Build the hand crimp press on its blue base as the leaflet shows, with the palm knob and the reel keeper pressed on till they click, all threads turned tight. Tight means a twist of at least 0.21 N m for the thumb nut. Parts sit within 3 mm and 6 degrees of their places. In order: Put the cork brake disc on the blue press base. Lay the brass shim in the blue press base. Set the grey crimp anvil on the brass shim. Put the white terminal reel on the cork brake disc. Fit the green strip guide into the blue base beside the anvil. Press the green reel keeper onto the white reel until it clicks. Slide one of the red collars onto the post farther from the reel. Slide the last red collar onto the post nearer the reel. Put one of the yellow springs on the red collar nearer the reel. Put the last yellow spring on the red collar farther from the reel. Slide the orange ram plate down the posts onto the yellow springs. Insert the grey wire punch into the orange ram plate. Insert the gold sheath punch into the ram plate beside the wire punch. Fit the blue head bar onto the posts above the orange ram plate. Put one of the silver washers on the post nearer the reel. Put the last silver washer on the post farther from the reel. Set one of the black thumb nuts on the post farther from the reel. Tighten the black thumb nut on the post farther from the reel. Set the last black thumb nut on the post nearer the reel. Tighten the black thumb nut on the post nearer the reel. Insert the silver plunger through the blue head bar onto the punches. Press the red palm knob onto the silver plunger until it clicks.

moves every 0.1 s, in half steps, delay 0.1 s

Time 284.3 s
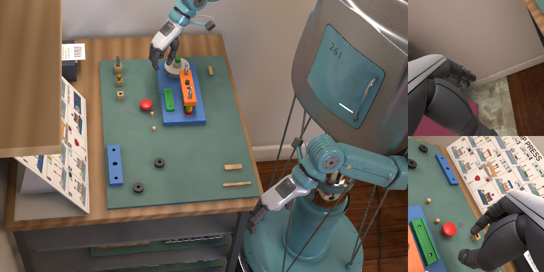C549 R489799571498600497423496436016t515525624i515569626m507544574e570744624 L563799442500600500583500555097t515512623i521394624m504394625e653773461

R406536531
R406536531503500500500
R411536527501500498500
R423534524501500498500
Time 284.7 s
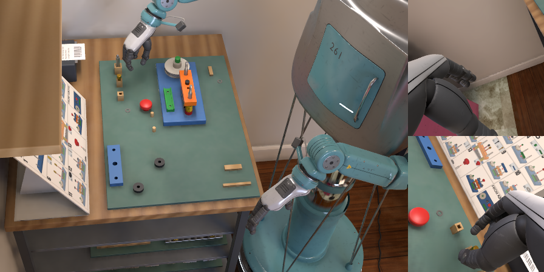C549 R470806578499600499423499436016t515525624i515569626m507544574e554744616 L563799442500600500583500555097t515512623i521394624m504394625e653773461

R452536514
R476534506
R493524502
R498510499502500501500
